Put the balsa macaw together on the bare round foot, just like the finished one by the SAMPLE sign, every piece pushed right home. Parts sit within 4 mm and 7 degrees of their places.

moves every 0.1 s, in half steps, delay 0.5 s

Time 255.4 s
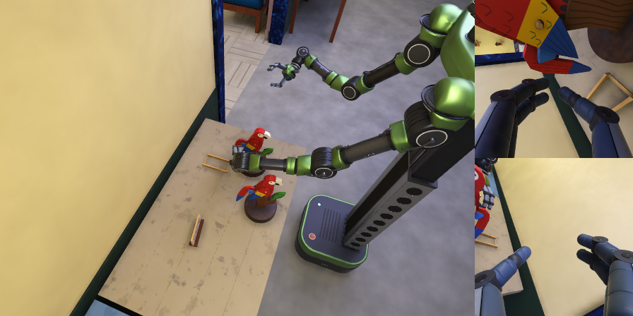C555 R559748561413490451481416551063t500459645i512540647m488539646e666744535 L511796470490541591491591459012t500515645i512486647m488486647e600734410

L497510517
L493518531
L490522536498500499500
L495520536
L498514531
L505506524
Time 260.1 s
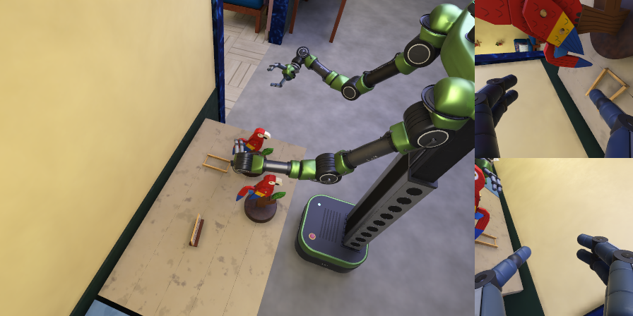C555 R559748561413490451481416551063t500459645i512540647m488539646e666744536 L512784461491541591492590458100t500559646i512442647m488442646e605738406

hold
hold
hold
hold
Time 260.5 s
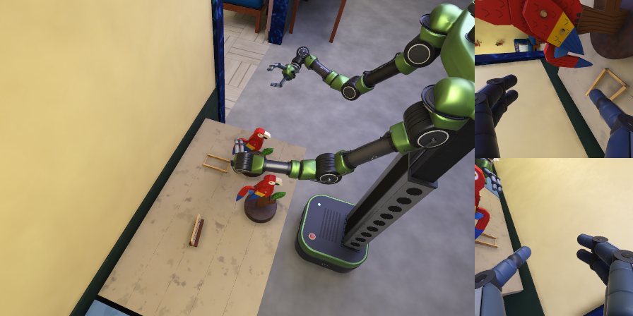C555 R559747561413490451481416551063t500459645i512540647m488539646e666744536 L512784461491541591492590458100t500559646i512442647m488442646e605738406

hold
hold
hold
hold
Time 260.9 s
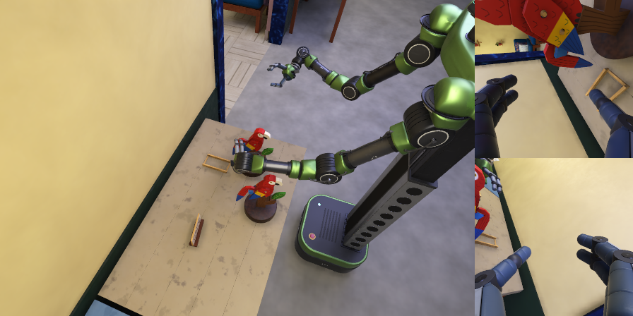C555 R559747561413490451481416551063t500459645i512540647m488539646e666744536 L512784461491541591492590458100t500559646i512442647m488442646e605738406

done
